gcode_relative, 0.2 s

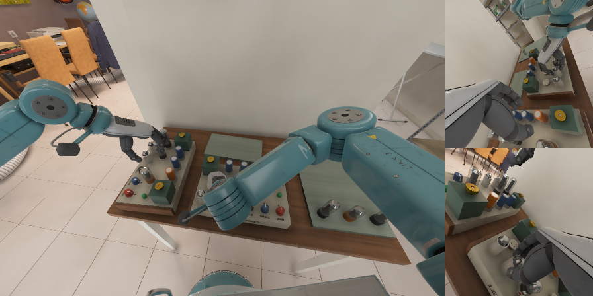R 366 -14 94, 1 -1 -100, 100 0 1, 22, tips 16 28 124, 21 64 126, 4 65 125. L 460 175 215, 1 1 -100, -43 90 0, 45, tips 15 -17 124, 21 -77 125, 4 -77 125. Base. Head -6 47. Camera 145 -9 551, 68 -7 -73, -11 -99 0

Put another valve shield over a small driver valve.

T1 G91 G1 X0.1 Y1.1 Z-0.3 A0.0 B0.0 C0.0 S8.7
T1 M100 (thumb) -0.9 -10.8 2.4
T1 M100 (index) 0.7 7.5 2.4
T1 M100 (middle) -0.4 5.2 1.4
T2 G91 G1 X0.0 Y0.0 Z0.0 A0.0 B0.0 C0.0 S44.7
